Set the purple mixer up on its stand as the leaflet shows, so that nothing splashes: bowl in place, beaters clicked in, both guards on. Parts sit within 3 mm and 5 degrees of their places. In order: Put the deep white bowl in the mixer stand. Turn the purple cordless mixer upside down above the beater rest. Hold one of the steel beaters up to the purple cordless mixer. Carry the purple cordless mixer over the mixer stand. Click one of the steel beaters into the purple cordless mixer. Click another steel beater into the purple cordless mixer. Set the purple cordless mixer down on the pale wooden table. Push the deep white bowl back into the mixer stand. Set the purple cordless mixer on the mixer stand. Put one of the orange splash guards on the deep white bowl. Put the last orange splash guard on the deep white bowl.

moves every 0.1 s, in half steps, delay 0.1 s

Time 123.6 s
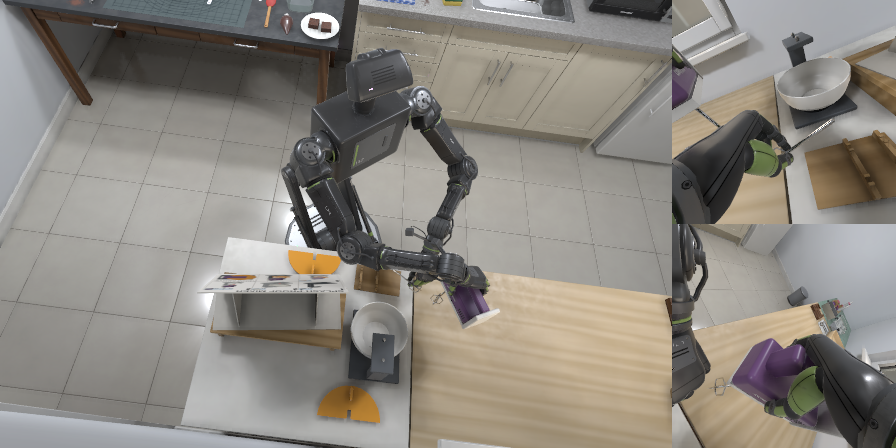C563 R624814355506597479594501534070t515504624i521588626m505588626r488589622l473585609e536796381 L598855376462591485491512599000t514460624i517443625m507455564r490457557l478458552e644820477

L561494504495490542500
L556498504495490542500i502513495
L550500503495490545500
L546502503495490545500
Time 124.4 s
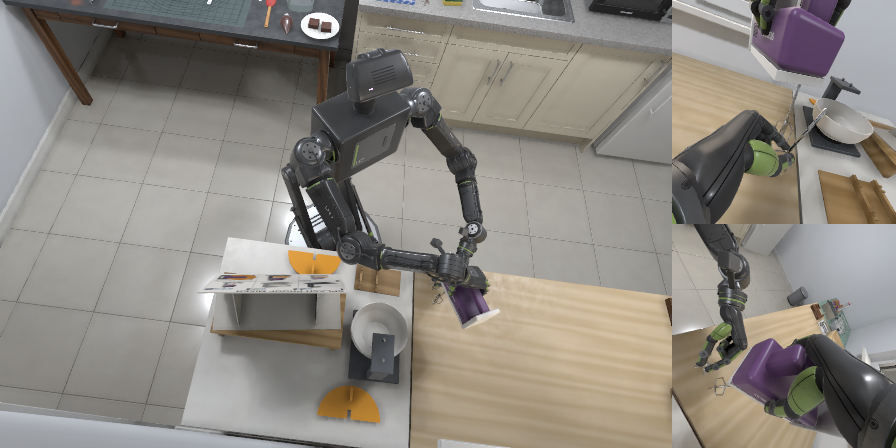C563 R624814355506597479594501534070t515504624i521588626m505588626r488589622l473585609e536796381 L620854376418549469469507595000t516461625i516443625m507455562r490457556l478458551e641829487

L526510502494490544500
L522512500495490540500
L515516501497494532500
L508518502498496521500
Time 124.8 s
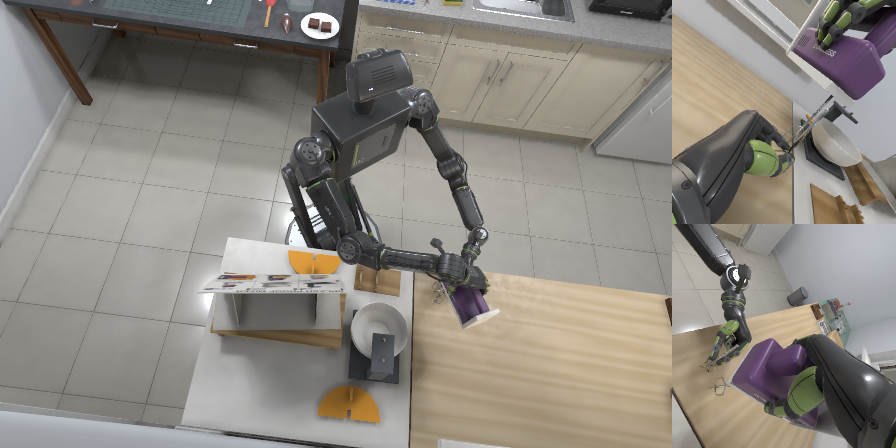C563 R624814355506597479594501534070t515504624i521588626m505588626r488589622l473585609e536796381 L626856376410520461460500592000t516461625i516443625m507455562r490457556l478458551e633834485

L502514501499498511500
L499510502
Rt500551488i500472496m499484497r501493500l500498501 L497504501
hold
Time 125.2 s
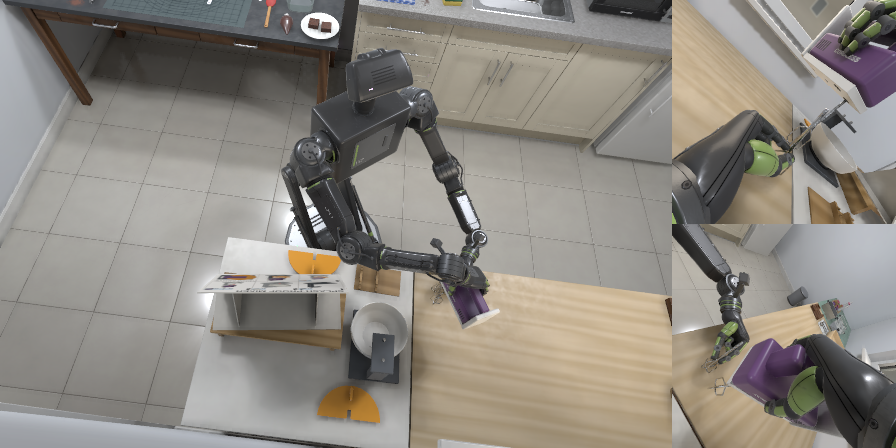C563 R624814355506597479594501534070t515504624i521588626m505588626r488589622l473585609e536796381 L627859376409513460459498591000t516461625i516443625m507455562r490457556l478458551e631835483

hold
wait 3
L496496503
R495492502 L495496502
L495496502
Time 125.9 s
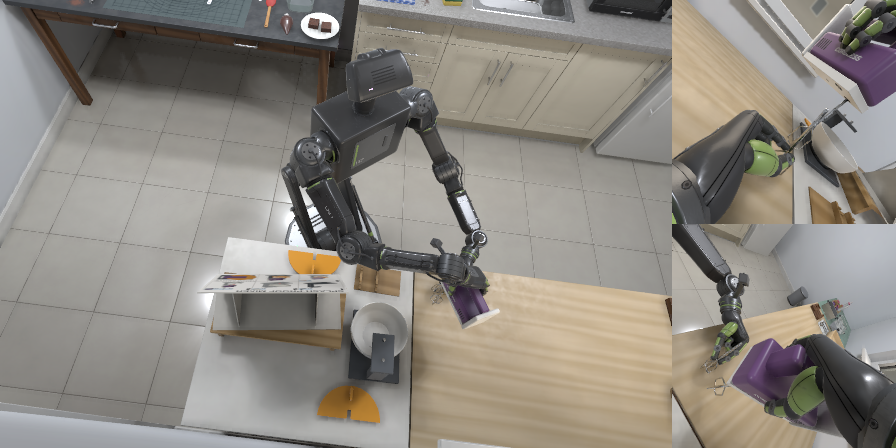C563 R623814355506597479594501534070t515504624i522588626m504588626r488589622l472584609e536796381 L627859376409513460459498591000t516461625i516443625m507455562r490457556l478458551e631835483

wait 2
R497494501
R496494503
R497498505 L497498501498498499500
R497502510499500502500 L497498501499498497500
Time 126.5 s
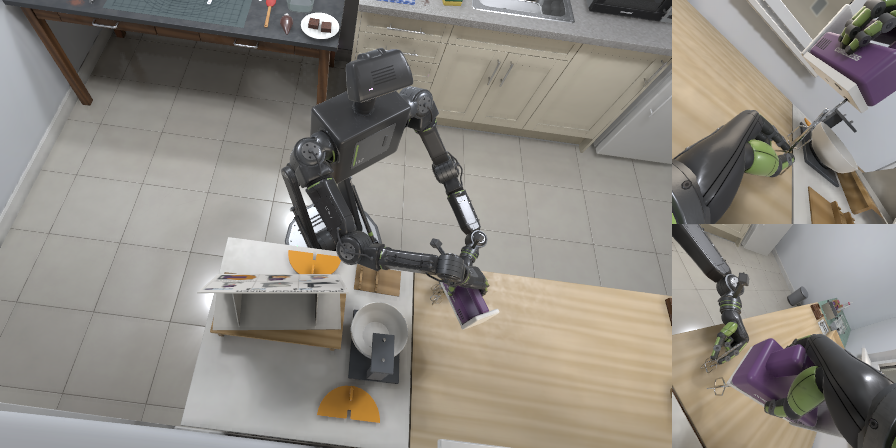C563 R623814355506597479594501534070t515504624i522588626m504588626r488589622l472584609e536796381 L627859376409513460459498591000t516461625i516443625m507455562r490457556l478458551e631835483

R498508517496500503500 L496498500501500494500
R499512524496500504500 L496498503503500490500
R497514528495500506500 L495498502504500488500
R495512531496500504500 L495498502504498488500
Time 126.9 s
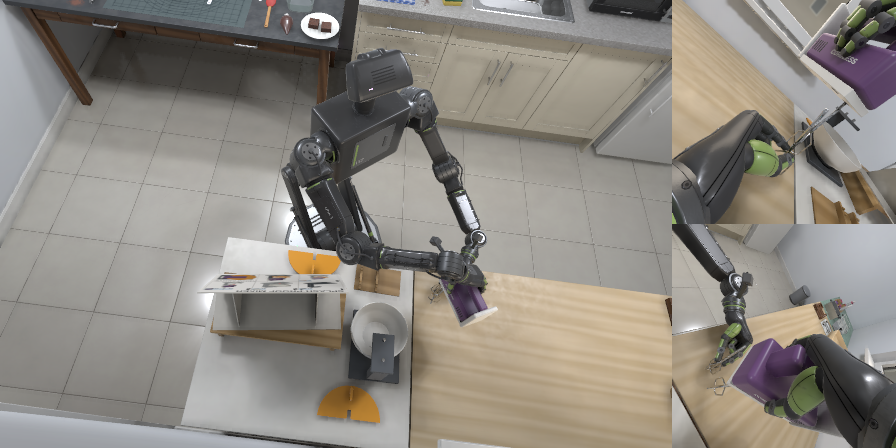C563 R623818358503597477594505534070t515504624i522588626m504588626r488589622l472584609e536799382 L627860375410519459459499591000t516461625i516443625m507455562r490457556l478458551e632835484

R493510532496500503500 L495498502502498487500t501487495m500500501
R490506529 L494500504504500488500
R490502524 L495498502504500488500
R491500518 L496496500503500490500
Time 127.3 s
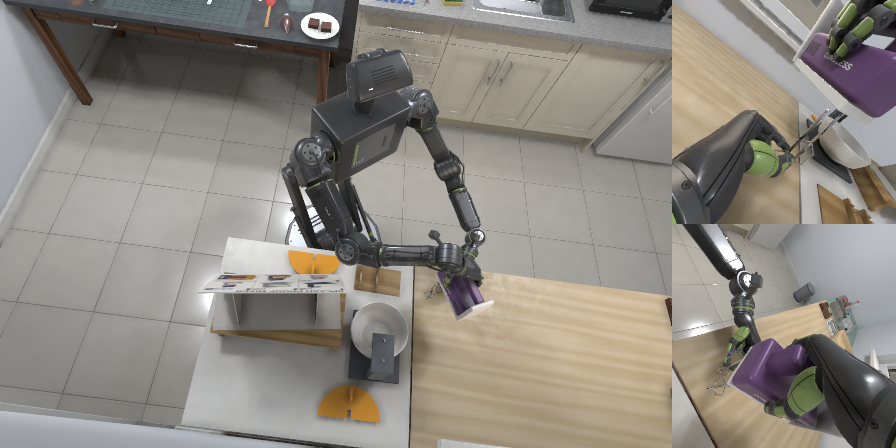C563 R622821364501597476594507534070t515504624i522588626m504588626r488589622l472584609e534803382 L626860376413527460458500591000t515461624i516443625m507455563r490457556l478458551e634834486

R493498510 L496498500502500492500
R495498506
L497498501501500498500
hold
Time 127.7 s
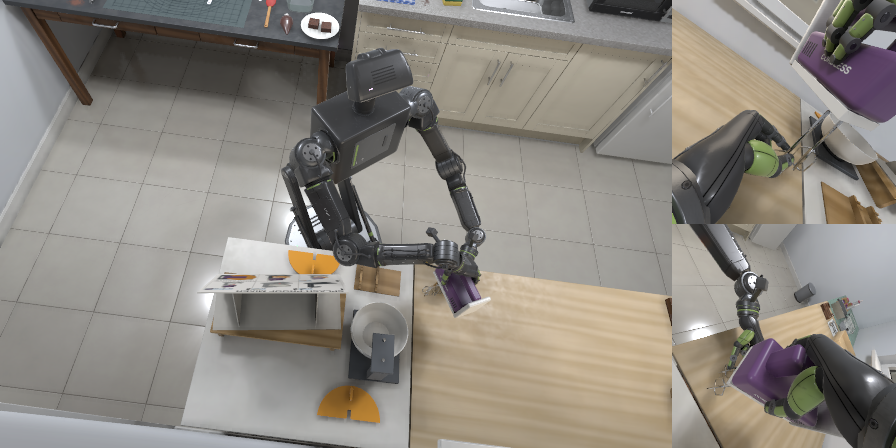C563 R621822366501597476594507534070t515504624i522588626m504588626r488589622l472584609e533804382 L625861375414532460458501591000t515461624i516443625m507455563r490457556l478458551e635834486

hold
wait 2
R497494505496500500500
R498494508494500499500
R497494510494500499500
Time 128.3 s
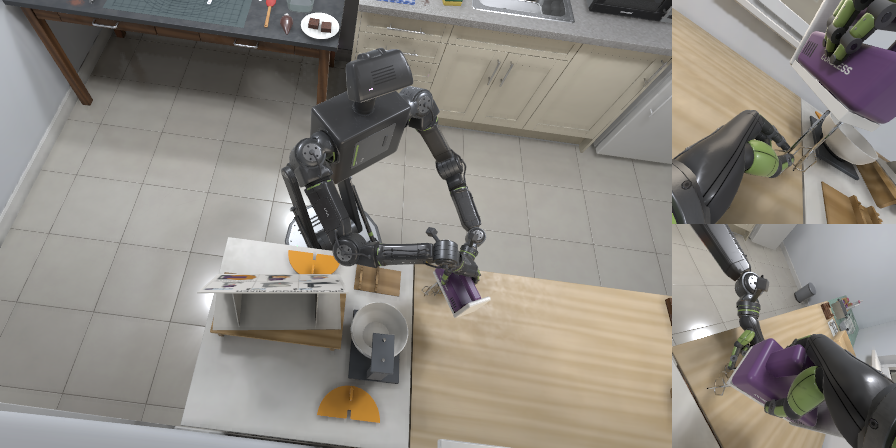C563 R621822366501597474594508533070t515504624i522588626m504588626r488589622l472584609e533804383 L626861375414532460458501591000t515461624i516443625m507455563r490457556l478458551e635833486

R496494509495500497500
hold
hold
hold
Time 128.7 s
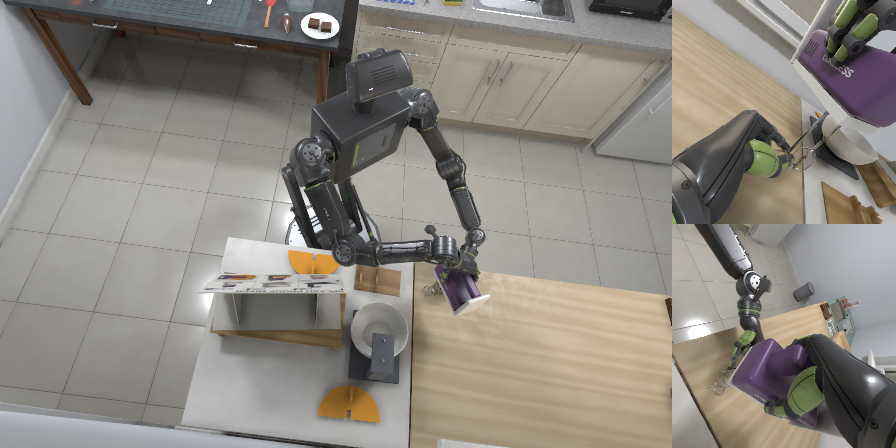C563 R621822367502596472594508533070t515504624i522588626m504588626r488589622l472584609e533805383 L625861375414532460458501591000t515461624i516443625m507455563r490457556l478458551e635833486

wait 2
R496494503
R496498503
R496500503
R497502501
R497502501
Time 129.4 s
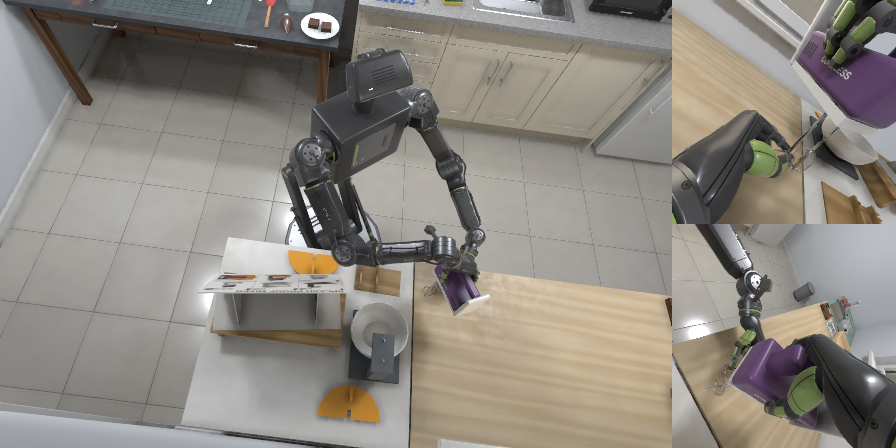C563 R621823367502596472594508533070t515504624i522588626m504588626r488589622l472584609e532806383 L625861375414532460458501591000t515461624i516443625m507455563r490457556l478458551e635833486

R496504503i499472496m500484497l501498500
R496502503 L496500503
R497502501497500501500
L497500501
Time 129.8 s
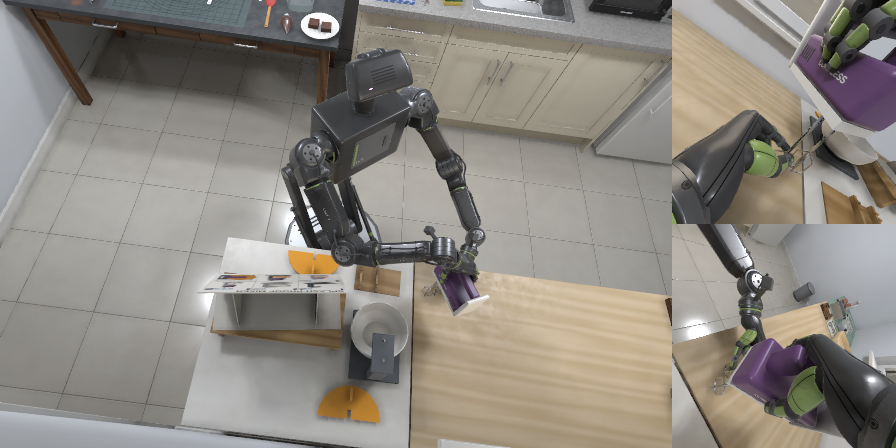C563 R621824368502596472594507533070t515504624i521588626m504588626r488589622l473584609e532806383 L625861375414532460458501591000t515461624i516443625m507455563r490457556l478458551e635834486

R497500501 Lt502486495i502515494
Lt502483494i503517493
Lt503481493i504520492
Lt503478491i504522490
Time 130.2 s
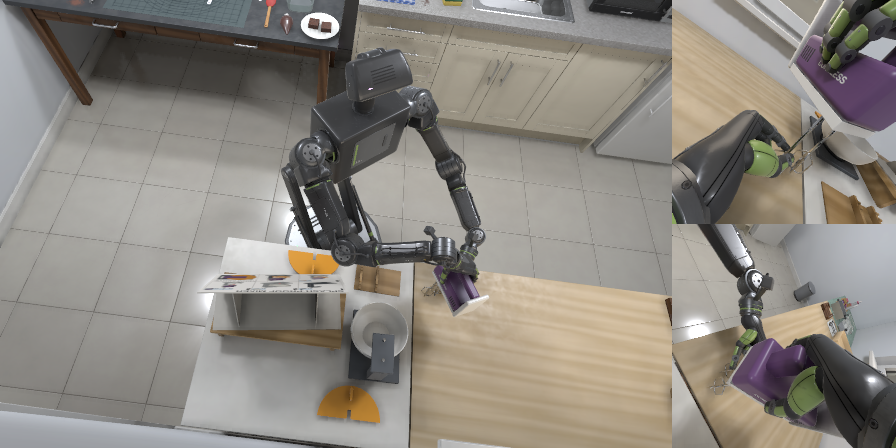C563 R621824368502596472594508533070t515504624i521588626m504588626r488589622l473584609e532806383 L625861375414532460458501591000t516461624i518444625m507455563r490457556l478458551e635834486

Lt503475489i503524488
Lt502473488i500526486
R497496501
Lt504473487i504525487
